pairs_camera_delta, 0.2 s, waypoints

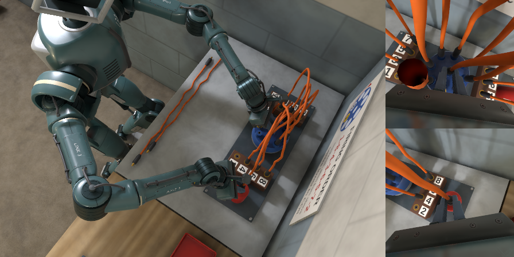R 153 186 1040, 56 33 76, 4 91 -42, 14. L 279 -6 1135, 51 56 65, -39 83 -40, 15. Base. Camera 1139, 3 -42 -90

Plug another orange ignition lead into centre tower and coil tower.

R: position x=-1 y=+0 z=-2 rotation rx=+0.0 ry=-0.5 rz=+0.3 grip=-14 | L: position x=-1 y=+0 z=-2 rotation rx=+0.3 ry=-0.2 rz=+0.1 grip=-14 | base forward=+0 left=+0 turn_left=+0.0
